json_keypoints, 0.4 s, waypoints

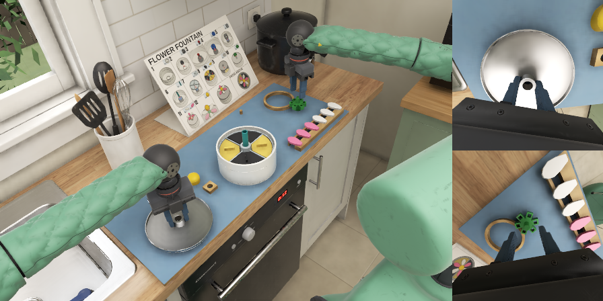R 840 -286 91, 0 0 -100, -100 1 0, 46. L 561 272 40, -1 0 -100, 0 -100 0, 31. Camera -57 337 799, 70 -26 -67, -42 -90 -10
{"right": {"points": [840.2, -286.2, 211.4, 873.1, -286.5, 91.3, 807.1, -286.0, 91.4]}, "left": {"points": [562.1, 272.6, 159.7, 561.2, 246.7, 39.8, 561.4, 297.9, 39.6]}}

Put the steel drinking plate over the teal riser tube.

{"right": {"points": [839.9, -286.2, 211.7, 872.5, -286.5, 91.7, 807.0, -286.0, 91.7]}, "left": {"points": [575.2, 248.2, 216.1, 574.7, 237.8, 96.1, 574.8, 258.0, 96.1]}}
